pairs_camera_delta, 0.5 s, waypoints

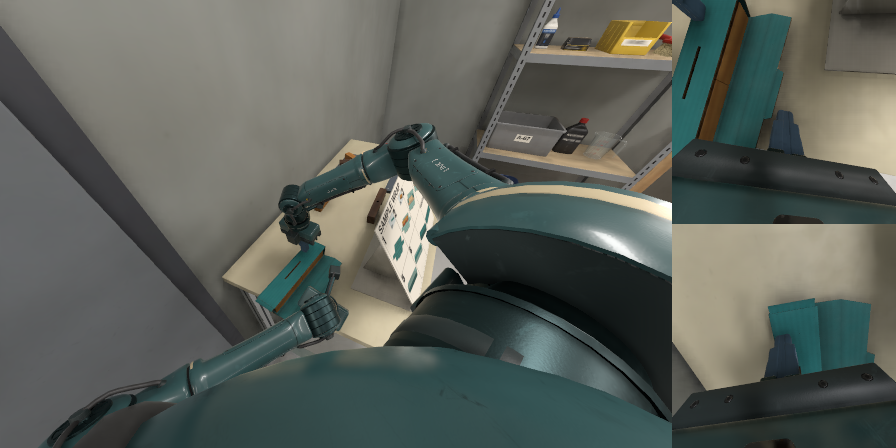R -99 75 717, 4 65 76, 88 33 -33, 0. L -28 217 615, 1 23 97, 86 50 -13, 0. Base. Head -42 44. Camera 604, 0 -72 -69

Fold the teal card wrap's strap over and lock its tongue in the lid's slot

R: position x=+4 y=+7 z=+5 rotation rx=-0.3 ry=+0.4 rz=-0.5 grip=+1 | L: position x=-20 y=+8 z=-8 rotation rx=+2.7 ry=+8.1 rz=-1.9 | base forward=+0 left=+0 turn_left=+0.0
